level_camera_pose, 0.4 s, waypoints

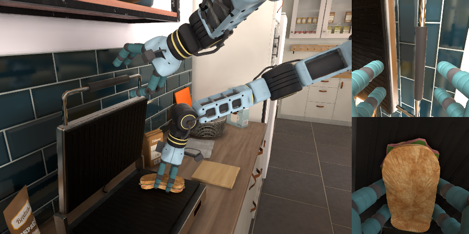R -40 428 664, -29 96 3, -8 0 -100, 44, tips 18 -29 132, 19 31 132, -19 30 132, -19 -30 132. L -107 87 576, -79 49 37, -44 -87 20, 61, tips 19 39 131, 19 -39 131, -19 -39 131, -19 38 131. Camera 540, 0 31 95, 100 1 0
R490607416471596503492500400044t500500500i500500500m500500500r500500500 L473522394421549537456413520061t500500500i500500500m500500500r500500500

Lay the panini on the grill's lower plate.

R490607416471596502492500400086t500478499i500519499m500520499r500480499 L473522394421549537456413520062
